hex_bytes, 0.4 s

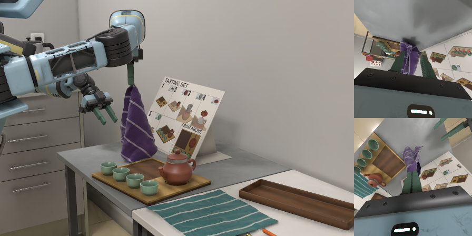R -164 295 1734, 2 100 0, -19 0 98, 2. L -262 465 1848, 54 61 -58, 73 0 68, 42. Base. Camera 579, 0 24 97, 100 0 0

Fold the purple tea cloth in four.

800800800800800800F80782805A0AA8D7FF9F59EF800800800
